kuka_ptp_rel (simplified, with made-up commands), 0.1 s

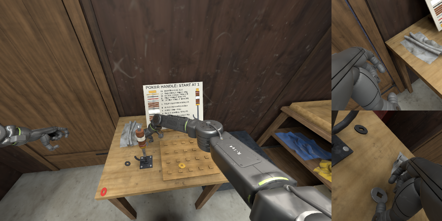R joints 71 9 -98 45 122 -49 -70, 582 21 14, 0 2 -100, 3 100 2, 24, tips 14 14 91, 13 64 91, 5 37 62, -8 33 55, -18 33 50. L joints 84 79 -89 93 110 -49 -3, 524 370 201, -9 -33 -94, -97 25 0, 25, tips 13 -13 91, 14 -65 92, 5 -36 62, -8 -33 56, -18 -33 50. Torso joints 720. Base. Camera 138 -16 622, 76 -16 -62, -21 -98 0

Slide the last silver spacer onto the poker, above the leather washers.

R: PTP_REL {A1 -0.45, A2 -0.57, A3 0.32, A4 -1.23, A5 0.05, A6 -0.23, A7 -0.75}
L: GRIP(25.6)
